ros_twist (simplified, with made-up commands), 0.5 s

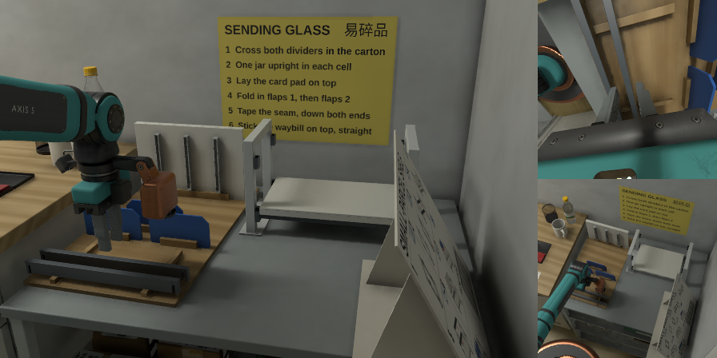R 470 185 82, 0 -1 -100, 90 43 0, 29. Base. Camera 33 -552 509, 71 60 -36, 64 -77 -2

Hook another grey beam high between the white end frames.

twist: {linear: {x: 0.001, y: 0.000, z: -0.091}, angular: {x: 0.00, y: 0.00, z: 0.00}}
gripper: {position: 0.029}
cmd_vel: {linear: {x: 0.000, y: 0.000}, angular: {z: 0.000}}
